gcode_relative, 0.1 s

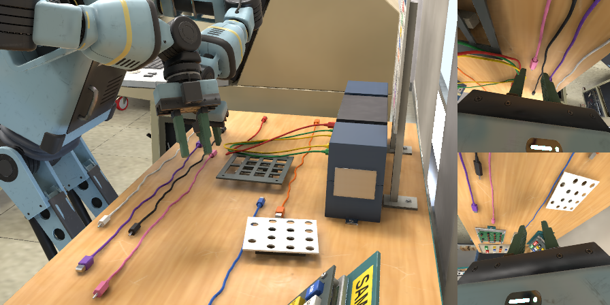R 443 -413 176, 29 -40 -87, 82 57 1, 31. L 344 22 51, 3 50 -86, -100 6 0, 32. Base. Camera 756 -1400 528, -23 92 -33, 97 25 0

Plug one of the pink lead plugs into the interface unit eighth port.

G4 P0
